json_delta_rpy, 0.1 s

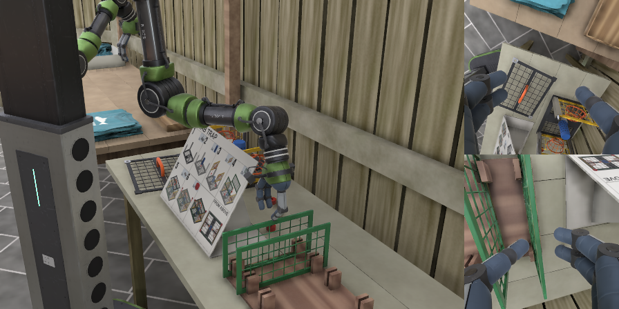R 37 -608 958, 12 19 -98, 56 80 22, 29, tips 0 -23 146, 12 22 146, -12 23 147. L 554 230 1184, 0 0 -100, 94 -34 0, 79, tips 0 49 146, 12 -48 147, -12 -48 147. Base. Camera -1006 -1081 1582, 81 45 -38, 49 -87 0

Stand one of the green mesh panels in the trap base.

{}
